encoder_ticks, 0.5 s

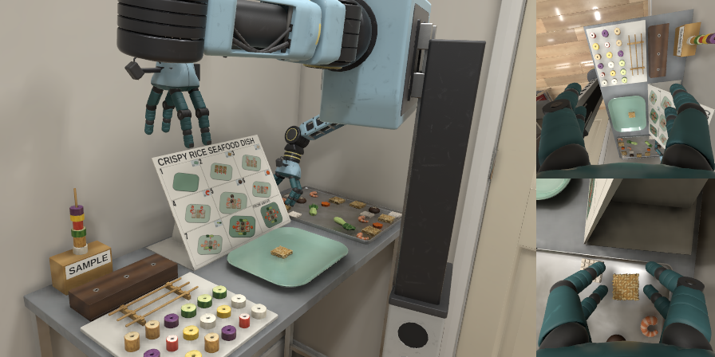R joints 11 56 -37 64 95 -60 -12, 386 -406 45, 5 43 -90, 99 -12 0, 52, tips 19 -34 131, 19 34 131, -19 34 131, -19 -34 131. L joints 92 74 -84 136 -84 95 41, 341 239 391, 0 0 -100, 93 -36 0, 112, tips 19 66 131, 19 -66 131, -19 -66 131, -19 66 131. Torso joints 906. Base. Camera -134 899 560, 38 -87 -30, -91 -41 4
2176,2689,1632,2781,3133,1363,1906,52,19,-34,131,19,34,131,-19,34,131,-19,-34,131,3098,2895,1091,3595,1093,3132,2509,112,19,66,131,19,-66,131,-19,-66,131,-19,66,131,906,0,0,2048

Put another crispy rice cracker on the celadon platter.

2191,2651,1624,2729,3117,1373,1881,42,19,-29,131,19,29,131,-19,29,131,-19,-29,131,3098,2895,1091,3595,1093,3132,2509,112,19,66,131,19,-66,131,-19,-66,131,-19,66,131,906,0,0,2048
